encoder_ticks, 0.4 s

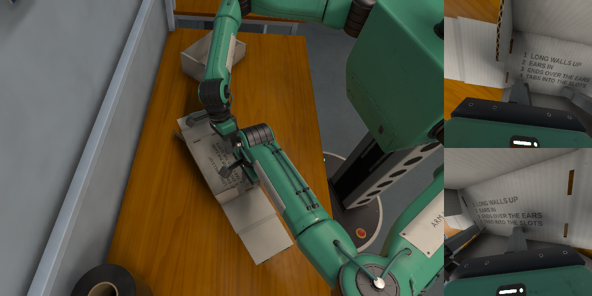R joints 83 38 -99 104 -79 60 -133, 523 -68 15, -15 41 -90, 20 -88 -43, 0. L joints 87 27 -100 109 83 -80 97, 501 54 30, 1 0 -100, 23 -97 0, 0. Torso joints 567. Base. Camera 684 395 789, -15 -52 -84, -97 24 3
2992,2476,917,3228,1146,2732,536,0,3040,2354,907,3294,2993,1139,3152,0,567,0,0,2048

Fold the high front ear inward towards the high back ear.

2983,2470,910,3221,1138,2727,535,0,3040,2333,907,3309,2991,1137,3187,0,566,0,0,2048
